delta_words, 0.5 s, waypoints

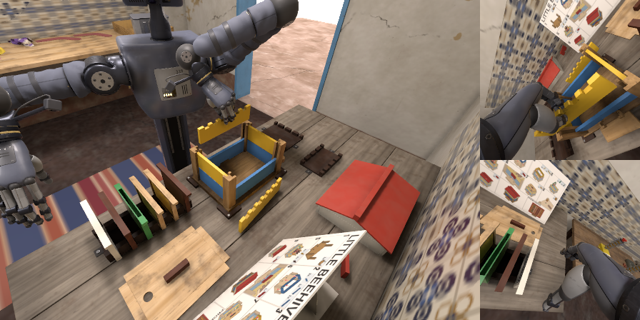R -424 412 308, 0 100 0, 49 0 -87, 96, tips 15 -12 123, 21 106 124, 4 106 125, -13 107 122, -28 104 102. L -35 409 660, 25 94 24, -70 1 71, 6, tips 15 -36 124, 24 -56 126, 6 -57 125, -10 -43 56, -22 -42 51. Base. Camera 635, 3 67 74, 100 -4 0

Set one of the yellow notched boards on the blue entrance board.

R right 1 up 1t500500500 L left 11 near 2 tipleft 1 close 6t502489497i498507498m500504498r500500500l500500500 B500500500
